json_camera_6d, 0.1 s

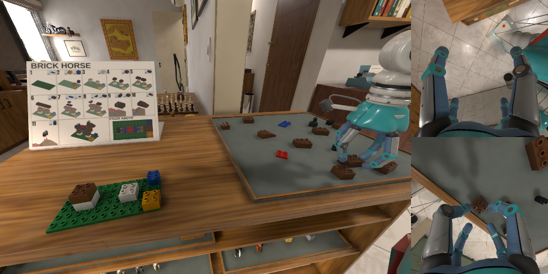R 348 45 344, -1 88 47, 99 -6 13, 43, tips 0 -28 123, 28 0 123, 0 28 123, -28 0 123. L -399 -142 -179, 1 89 46, 82 -27 51, 126, tips 0 73 123, 73 0 123, 0 -73 123, -73 0 123. Base. Head -35 28. Camera 1099, 0 -89 -46
{"right": {"position": [0.348, 0.045, 0.344], "rotation": [-0.140, -0.467, 0.873, 0.990, -0.060, 0.127], "gripper": 0.043, "thumb": [0.000, -0.028, 0.123], "index": [0.028, 0.000, 0.123], "middle": [0.000, 0.028, 0.123], "ring": [-0.028, 0.000, 0.123]}, "left": {"position": [-0.399, -0.142, -0.179], "rotation": [-0.576, -0.374, 0.727, 0.817, -0.269, 0.510], "gripper": 0.126, "thumb": [0.000, 0.073, 0.123], "index": [0.073, 0.000, 0.123], "middle": [0.000, -0.073, 0.123], "ring": [-0.073, 0.000, 0.123]}, "base": [0.000, 0.000, 0.000], "head": [-0.615, 0.480]}

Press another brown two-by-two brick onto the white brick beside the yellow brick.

{"right": {"position": [0.348, 0.045, 0.344], "rotation": [-0.141, -0.467, 0.873, 0.990, -0.062, 0.127], "gripper": 0.043, "thumb": [0.000, -0.028, 0.123], "index": [0.028, 0.000, 0.123], "middle": [0.000, 0.028, 0.123], "ring": [-0.028, 0.000, 0.122]}, "left": {"position": [-0.399, -0.142, -0.179], "rotation": [-0.576, -0.373, 0.727, 0.817, -0.270, 0.510], "gripper": 0.126, "thumb": [0.000, 0.073, 0.123], "index": [0.073, 0.000, 0.123], "middle": [0.000, -0.073, 0.123], "ring": [-0.073, 0.000, 0.123]}, "base": [0.000, 0.000, 0.000], "head": [-0.614, 0.481]}
